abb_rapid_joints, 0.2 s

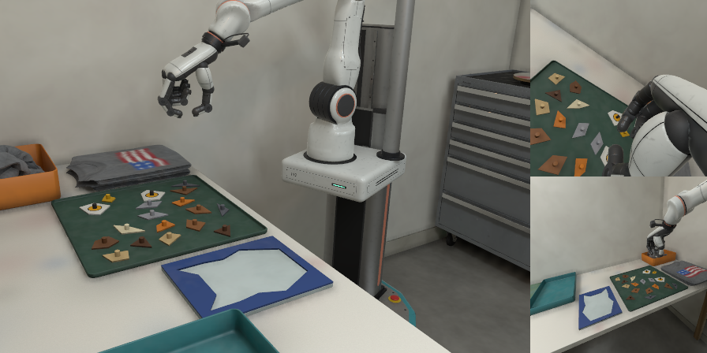R joints 20 -14 122 -19 40 3, 525 -172 257, 2 -2 -100, 88 -47 3, 12, tips 24 42 155, 25 89 157, 9 62 105, -14 56 94, -30 55 85. Torso joints 460. Base. Camera 1448 772 575, -75 -56 -35, -60 80 1
MoveAbsJ [20.4,-14.2,122.0,-19.2,39.8,2.6], vmax, fine, tool0;
g_MoveTo 11.7;
Set_thumb [24.0,42.1,154.6];
Set_index [24.9,88.6,156.8];
Set_middle [8.7,61.6,105.1];
Set_ring [-14.2,56.4,93.7];
Set_little [-30.2,55.4,84.7];
Set_torso [459.5];
Set_base [0.0,0.0,0.0];

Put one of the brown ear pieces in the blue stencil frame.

MoveAbsJ [15.5,-13.4,122.2,-27.8,40.3,15.9], vmax, fine, tool0;
g_MoveTo 11.5;
Set_thumb [24.0,42.2,154.7];
Set_index [25.4,86.2,156.2];
Set_middle [8.6,61.8,105.4];
Set_ring [-14.4,56.6,93.6];
Set_little [-30.0,55.4,84.1];
